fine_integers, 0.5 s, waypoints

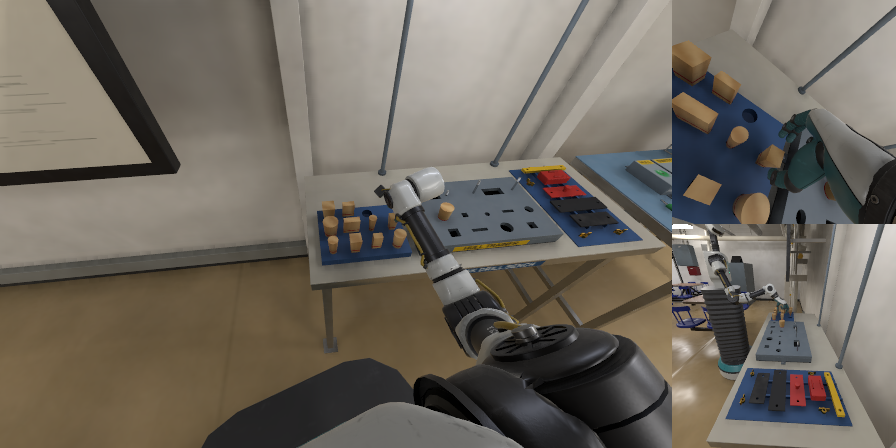R 518 -431 79, -1 -1 -100, 96 -29 0, 50, tips 15 14 124, 23 79 125, 6 80 125, -10 40 66, -21 39 60. Base. Head -23 49. Camera 64 -36 672, 61 -25 -75, -39 -92 0
51846,-43076,7889,25231,18665,-144,5020,1539,1427,12387,2341,7912,12543,633,7982,12493,-996,4000,6635,-2097,3939,5962,0,0,0,-3984,8503

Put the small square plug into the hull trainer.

51471,-42976,5378,25281,18700,-27,3329,1501,2212,12393,2340,6864,12546,629,7078,12491,-1001,4003,6653,-2063,3942,5963,1,10,1,-3954,8508
